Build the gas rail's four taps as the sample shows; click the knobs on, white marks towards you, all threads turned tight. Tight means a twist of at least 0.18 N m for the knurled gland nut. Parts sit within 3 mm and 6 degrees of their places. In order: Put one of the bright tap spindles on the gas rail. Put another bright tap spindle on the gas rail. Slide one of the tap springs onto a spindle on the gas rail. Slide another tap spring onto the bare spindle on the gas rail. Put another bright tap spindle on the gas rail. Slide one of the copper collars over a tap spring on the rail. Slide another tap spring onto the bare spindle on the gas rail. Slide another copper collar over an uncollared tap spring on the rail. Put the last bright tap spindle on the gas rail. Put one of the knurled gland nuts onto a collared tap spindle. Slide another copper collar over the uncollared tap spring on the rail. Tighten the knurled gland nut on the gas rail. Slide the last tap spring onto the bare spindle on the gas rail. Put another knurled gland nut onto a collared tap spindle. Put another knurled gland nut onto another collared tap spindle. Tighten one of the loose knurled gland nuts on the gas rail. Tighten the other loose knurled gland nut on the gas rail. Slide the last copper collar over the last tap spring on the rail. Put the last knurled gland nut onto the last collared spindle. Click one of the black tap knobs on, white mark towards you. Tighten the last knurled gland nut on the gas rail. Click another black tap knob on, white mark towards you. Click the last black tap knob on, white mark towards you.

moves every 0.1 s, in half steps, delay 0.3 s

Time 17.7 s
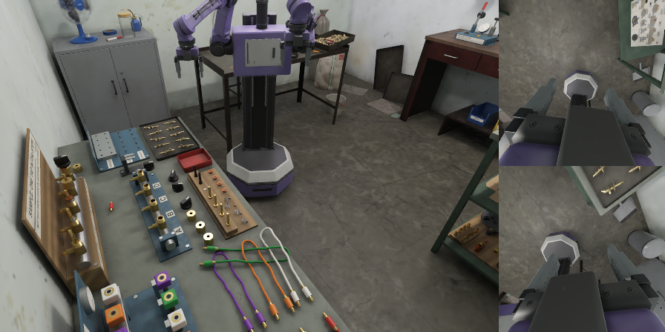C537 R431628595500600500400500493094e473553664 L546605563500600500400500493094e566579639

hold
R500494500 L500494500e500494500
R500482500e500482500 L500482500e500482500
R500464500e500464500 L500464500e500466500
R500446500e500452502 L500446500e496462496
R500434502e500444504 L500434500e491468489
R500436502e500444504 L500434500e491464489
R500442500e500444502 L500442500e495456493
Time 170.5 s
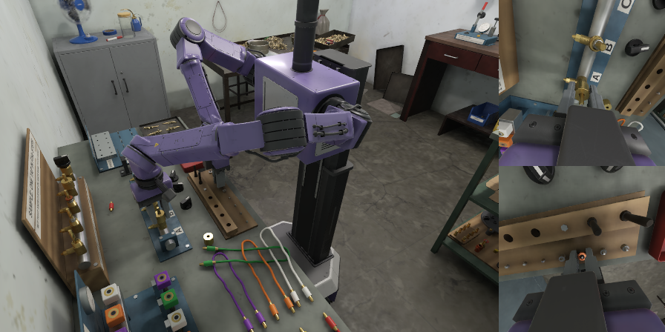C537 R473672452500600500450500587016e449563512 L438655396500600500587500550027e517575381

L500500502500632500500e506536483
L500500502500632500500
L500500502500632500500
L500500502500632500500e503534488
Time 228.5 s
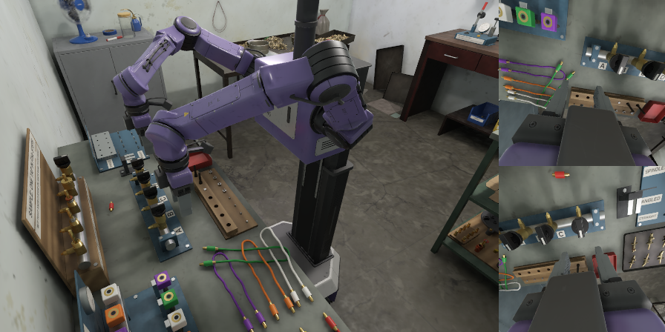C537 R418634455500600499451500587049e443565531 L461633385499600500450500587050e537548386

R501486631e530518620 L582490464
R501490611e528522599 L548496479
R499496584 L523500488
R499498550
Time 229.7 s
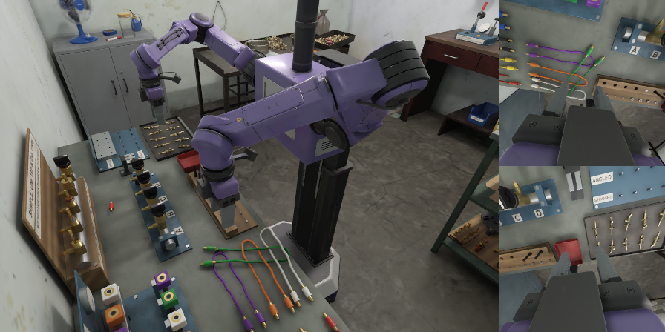C537 R418630492500600500451500587049e451569569 L485630374500600500450500587050e563546379

hold
hold
hold
hold
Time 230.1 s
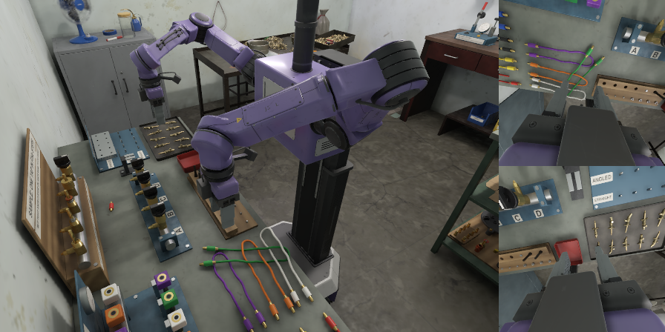C537 R418630492500600500451500587049e451569569 L485630374500600500450500587050e563546379

hold
hold
hold
hold
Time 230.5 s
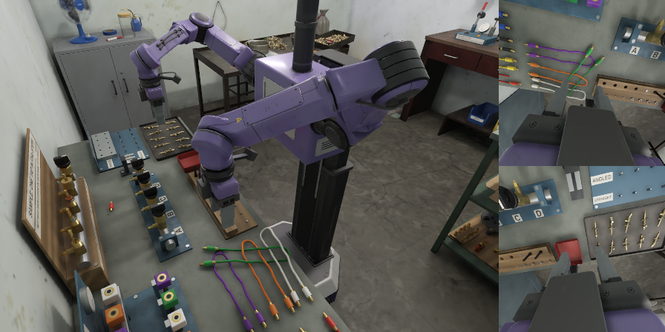C537 R418630492500600500451500587049e451569569 L485630374500600500450500587050e563546379

done
